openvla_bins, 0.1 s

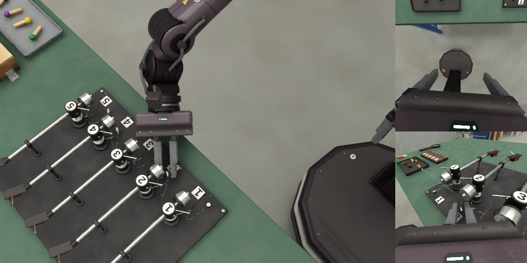R -62 81 831, 4 100 7, -100 4 1, 16. L 323 50 627, 3 44 90, -61 -70 36, 110. Camera 796, -2 -43 -90

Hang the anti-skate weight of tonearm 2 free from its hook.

128 128 128 128 128 128 30 128 128 128 128 128 128 255
